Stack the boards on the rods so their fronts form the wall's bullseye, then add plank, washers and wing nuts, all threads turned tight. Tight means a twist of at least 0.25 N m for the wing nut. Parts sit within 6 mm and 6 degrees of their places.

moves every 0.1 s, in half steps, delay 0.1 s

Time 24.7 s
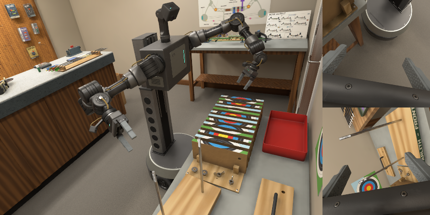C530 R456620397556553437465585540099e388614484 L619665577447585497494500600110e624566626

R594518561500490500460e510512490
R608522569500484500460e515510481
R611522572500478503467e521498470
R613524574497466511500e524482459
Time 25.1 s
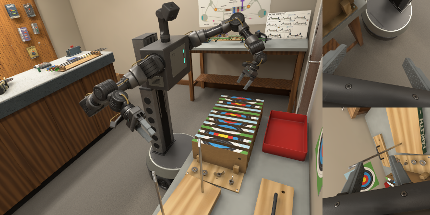C530 R475624409561553441461585537041e389616482 L619665577447585497494500600110e624566626

R610522574496456518500e529470447
R607522574495446526500e542460434
R601524574493444527500e551454430
R600524572492444528500e563448424
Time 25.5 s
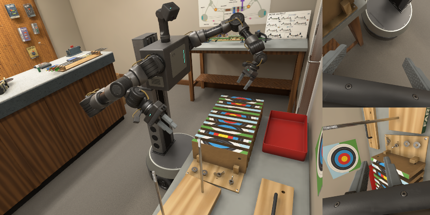C530 R499629425569562462439577515030e398609468 L619665577447585497494500600110e624566626

R603526575490444530500e578442417
R604526574490444530500
R606526575490446530500
R606524575490448530500
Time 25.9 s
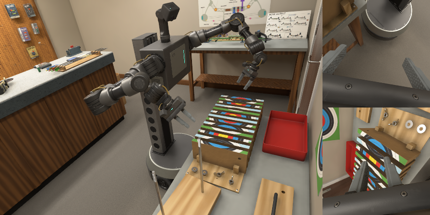C530 R518634438566573481425565487030e410600455 L619665577447585497494500600110e624566626

R603526575489452531500
R603526575489454531500
R603524572490458530500e676434460
R601524571490462530500
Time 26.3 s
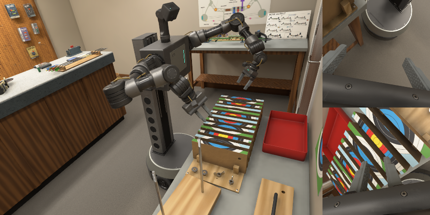C530 R539639453552585496422546457030e440586440 L619665577447585497494500600110e624566626

R603524572489464531500
R601526574490466530500e691448519
R603524572490466530500e687444540
R603522569492468531500e679442560
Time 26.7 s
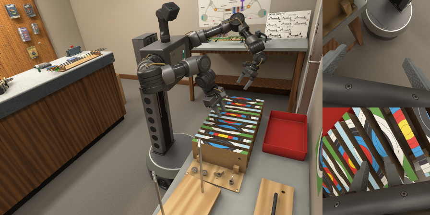C530 R562645469530595501429523434030e488571441 L619665577447585497494500600110e624566626

R600520569492468531500e675448581
R600520569493468530500e667466595
R601524568495468528500
R593534562496476524500
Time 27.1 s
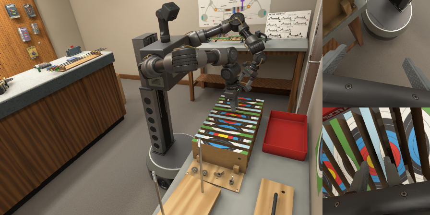C530 R582649483509600501443506418030e522564459 L619665577447585497494500600110e624566626

R583546556496482518500
R556550537499490510500
R530548521
R510532504
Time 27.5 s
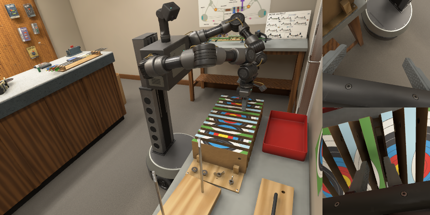C530 R595659491499600500450500414030e539571474 L620665578447585497494500600110e624566626

hold
R499500499
hold
hold
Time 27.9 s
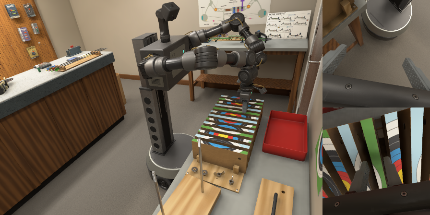C530 R595660491500600500450500414030e540572474 L619665577447585497494500600110e624566626

R500526500499502499500 L500500500
R500552500
R500556500
R500540500
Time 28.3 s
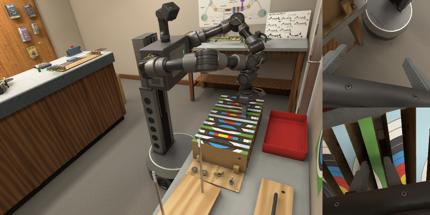C530 R595667491500600500449500414030e540575473 L619665577447585497494500600110e624566626

R499520501
hold
R500500500
R500500500500500500470
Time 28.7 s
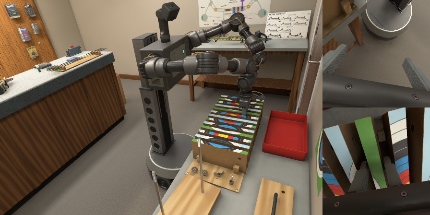C530 R595671491500600500449500414030e541579473 L619665577447585497494500600110e624566626

hold
hold
hold
hold
hold
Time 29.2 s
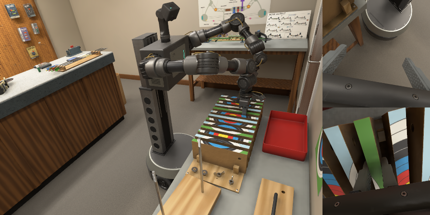C530 R595671491500600500449500414020e541579473 L619665577447585497494500600110e624566626

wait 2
R499470499
R497438500
R499400501e485428507
R499380501e482406519
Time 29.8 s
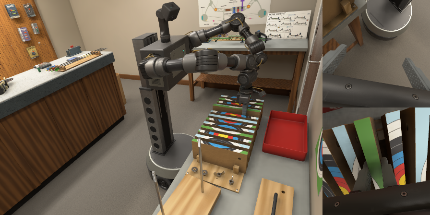C530 R595660491501600500449500414020e539572473 L619665577447585497494500600110e624566626

R500362500e476398524
R496366499504502499500e469420509
R477384486518510490500e433448457
R453406468532520481500e388476402
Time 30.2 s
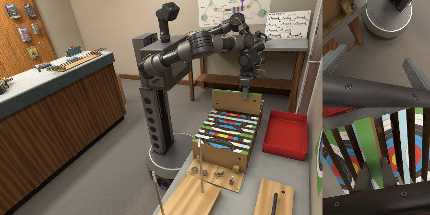C530 R595637491502600501448502415020e535557476 L619665578447585497494500600110e624566626

R426430447538530473500e347504368
R409446436536534471500e326528369
R400456431532536473500e316542388
R399460429528534474500e315548415
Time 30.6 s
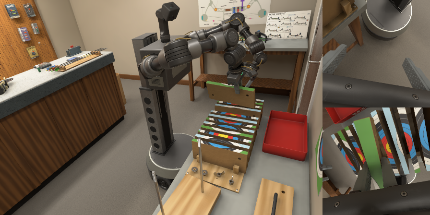C530 R580623481523595522435532431020e508556454 L619665577447585497494500600110e624566626

R401462426525532474500e315550437
R401462421522532474500
R399464418521532473500
R401466418518530473500
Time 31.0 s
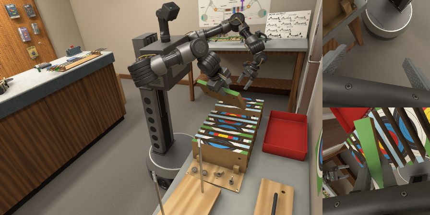C530 R560615466546584529430554454020e471566440 L619665577447585497494500600110e624566626

R404470415517530472500
R407470412515532470500
R408474405514534469500
R411476399512532467500
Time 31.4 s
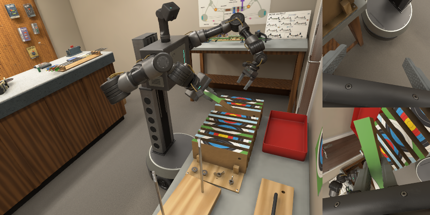C530 R538609446570567524437574478020e432585443 L619665577447585497494500600110e624566626

R415480392509532465500
R421484389507534465500e413568546
R424488386505534466500e428564548
R424488384504534465500e441558543
